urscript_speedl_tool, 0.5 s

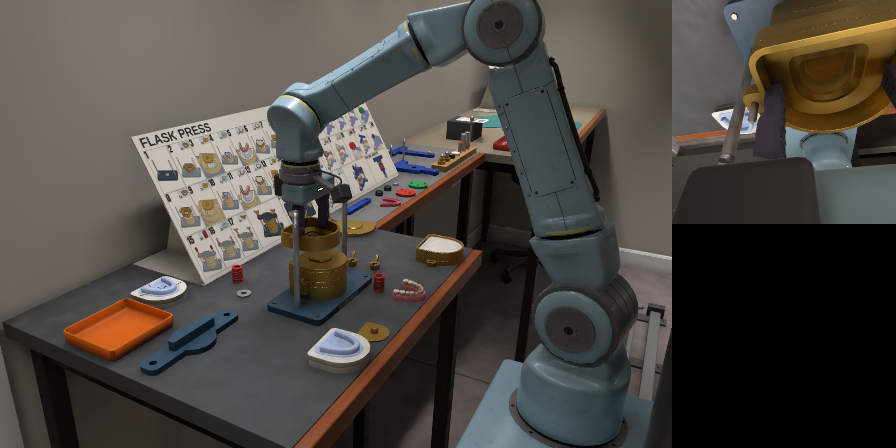R -58 350 900, 0 100 -1, 51 1 86, 65. Camera 483, 0 35 94, 100 0 0

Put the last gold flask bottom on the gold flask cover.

speedl(in_tool([-0.022, 0.006, 0.035, 0.00, 0.00, 0.00]), a=5)
rq_move(3)
